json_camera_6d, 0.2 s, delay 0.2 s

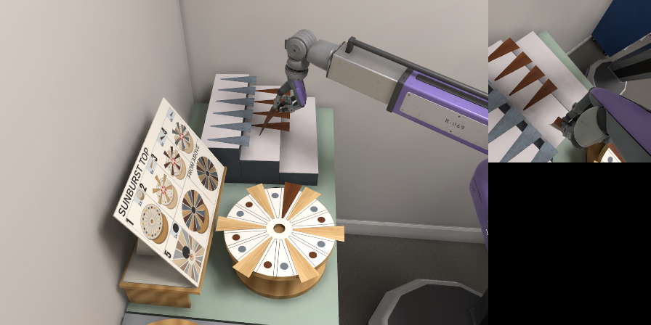R 103 -169 1396, -67 54 51, 75 44 50, 0, tips 15 42 121, 23 53 121, 6 54 122, -8 29 65, -17 31 57. Base. Camera 1109, -4 -72 -69
{"arm": {"position": [0.103, -0.169, 1.396], "rotation": [-0.044, -0.716, 0.696, 0.745, 0.441, 0.501], "gripper": 0.000, "thumb": [0.015, 0.042, 0.121], "index": [0.023, 0.053, 0.121], "middle": [0.006, 0.054, 0.122], "ring": [-0.008, 0.029, 0.065], "little": [-0.017, 0.031, 0.057]}, "base": [0.000, 0.000, 0.000]}

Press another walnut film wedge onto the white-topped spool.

{"arm": {"position": [0.084, -0.111, 1.307], "rotation": [-0.716, -0.480, 0.507, 0.571, 0.016, 0.821], "gripper": 0.001, "thumb": [0.017, 0.054, 0.116], "index": [0.022, 0.046, 0.119], "middle": [0.006, 0.048, 0.119], "ring": [-0.008, 0.029, 0.064], "little": [-0.016, 0.030, 0.058]}, "base": [0.000, 0.000, 0.000]}
